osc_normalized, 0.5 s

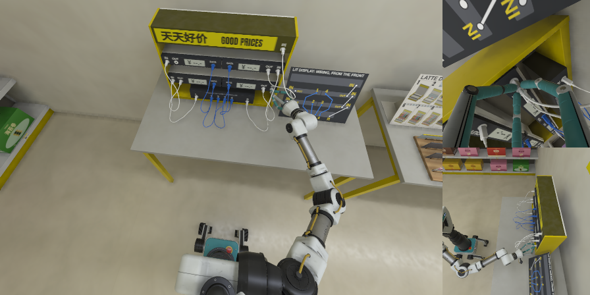R 947 -192 173, 84 50 -21, -54 76 -37, 10, tips 0 -5 197, 14 8 199, -12 8 199. Base. Camera 149 1 960, 45 7 -89, 14 -99 -1

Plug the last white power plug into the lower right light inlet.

[-0.470, -0.318, 0.014, -0.096, 0.011, 0.007, 0.52, 0.000, -0.135, 0.016, 0.067, 0.031, 0.001, -0.070, 0.032, 0.001, 0.000, 0.000, 0.000]
